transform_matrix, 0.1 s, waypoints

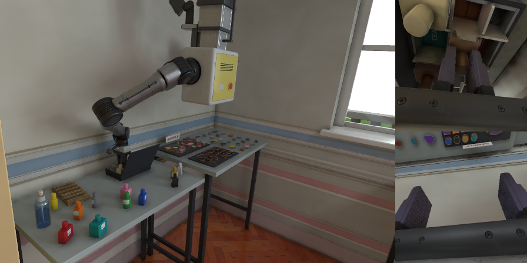R 281 -300 1442, 0 0 -100, 0 100 0, 94. L 377 282 908, 0 -1 -100, 100 -4 0, 17. Base. Camera -643 1210 1476, 48 -84 -26, -85 -52 7
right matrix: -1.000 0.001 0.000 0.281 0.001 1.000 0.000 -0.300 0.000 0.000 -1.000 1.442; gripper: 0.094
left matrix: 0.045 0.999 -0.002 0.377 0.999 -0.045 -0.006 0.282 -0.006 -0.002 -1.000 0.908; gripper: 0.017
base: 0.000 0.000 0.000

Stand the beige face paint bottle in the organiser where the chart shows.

right matrix: -1.000 0.002 0.000 0.280 0.002 1.000 -0.001 -0.300 0.000 -0.001 -1.000 1.442
left matrix: 0.041 0.999 0.000 0.377 0.999 -0.041 -0.005 0.282 -0.005 0.000 -1.000 0.909; gripper: 0.027
